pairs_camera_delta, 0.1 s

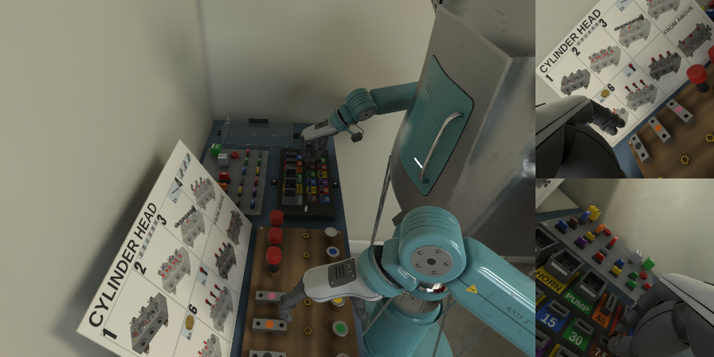R 128 -62 1010, -9 75 65, -98 -19 8, 0, tips 15 39 124, 17 55 125, 7 45 63. L 91 212 525, 3 77 64, 100 3 -8, 96, tips 15 12 123, 21 -106 124, 4 -106 125. Base. Camera 647, 0 -77 -64

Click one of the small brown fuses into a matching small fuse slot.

R: position x=+0 y=+4 z=+3 thumb thumb_x=+2 thumb_y=+12 thumb_z=-4 index index_x=+2 index_y=-13 index_z=-5 middle middle_x=+0 middle_y=+0 middle_z=+0
